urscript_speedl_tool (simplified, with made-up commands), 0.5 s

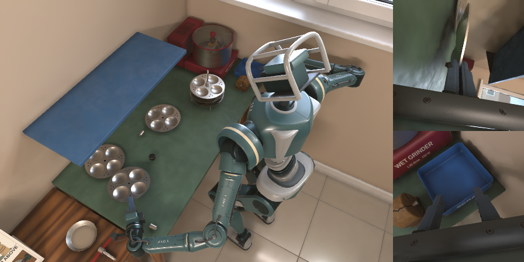R 387 1141 1305, -45 70 56, 80 2 60, 51. L -280 1178 507, -26 16 95, -4 -99 16, 3. Base. Camera 1242, 0 80 60, 100 0 0

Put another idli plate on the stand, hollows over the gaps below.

right: speedl(in_tool([0.000, 0.000, 0.000, 0.00, 0.00, 0.00]), a=5)
right: rq_move(137)
left: speedl(in_tool([-0.015, 0.071, 0.012, -0.03, -0.06, 0.00]), a=5)
left: rq_move(255)
set_base([0.000, 0.000, 0.000])
